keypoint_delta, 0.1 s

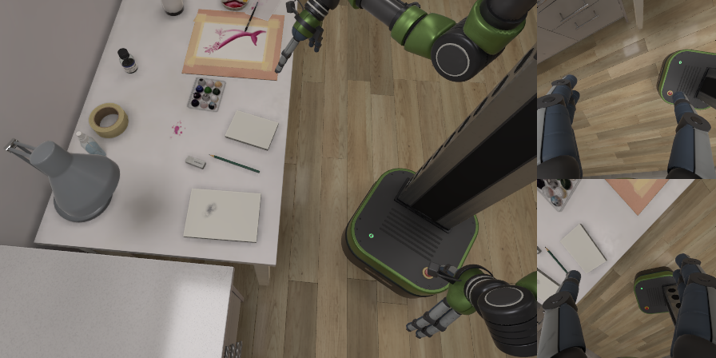R 79 774 721, -17 99 1, 73 12 68, 126, tips 0 -75 146, 12 74 147, -12 74 147. L 332 771 61, -25 97 -5, 52 18 84, 126, tips 0 75 145, 12 -74 147, -12 -74 147. Camera 982, -1 92 40, 100 1 0

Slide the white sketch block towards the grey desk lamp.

R500501500 L500501500
